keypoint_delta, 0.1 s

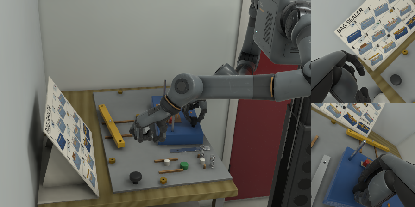R 178 740 1395, 0 100 0, -98 0 19, 20, tips 17 27 123, 25 64 125, 6 64 124, -14 43 56. L -2 631 1028, 1 100 0, 100 -1 3, 14, tips 17 -25 107, 26 -67 109, 6 -43 75, -13 -40 66. Base. Camera 840, 1 44 90, 100 -3 0

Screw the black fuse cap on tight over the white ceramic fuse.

R499500501504500520497500479t499499500i500501500m500503500r500500500 L499500501496500499505500499t500501500i500501500m500500499r500500500
